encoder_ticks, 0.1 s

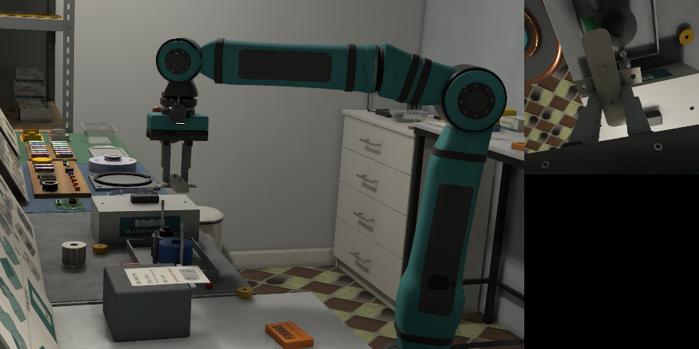R joints 12 -11 102 1 89 71, 533 -102 143, 1 1 -100, 99 11 1, 25. Base. Camera 708 1407 465, -22 -95 -20, -98 21 6
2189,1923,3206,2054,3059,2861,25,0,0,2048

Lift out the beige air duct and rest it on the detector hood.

2280,1930,3205,2048,3053,2770,0,0,0,2048
